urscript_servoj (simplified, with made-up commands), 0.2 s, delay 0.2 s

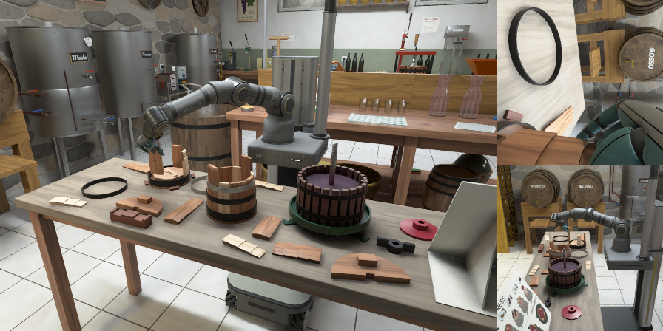R joints 19 66 -14 42 -38 85 56, 465 -348 144, -61 -4 -79, 4 -100 2, 32, tips 12 8 104, 12 68 105, 5 38 52. Torso joints 538. Base. Camera 1339 408 514, -86 -37 -36, -39 92 0
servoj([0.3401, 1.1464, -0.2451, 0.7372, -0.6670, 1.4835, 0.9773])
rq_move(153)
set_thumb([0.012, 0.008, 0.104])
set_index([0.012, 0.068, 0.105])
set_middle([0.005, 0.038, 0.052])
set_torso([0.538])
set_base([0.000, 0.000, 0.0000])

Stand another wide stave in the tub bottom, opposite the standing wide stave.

servoj([0.3318, 1.1825, -0.2603, 0.6959, -0.6780, 1.5255, 0.9885])
rq_move(201)
set_thumb([0.013, 0.025, 0.103])
set_index([0.015, 0.051, 0.102])
set_base([0.000, 0.000, 0.0001])
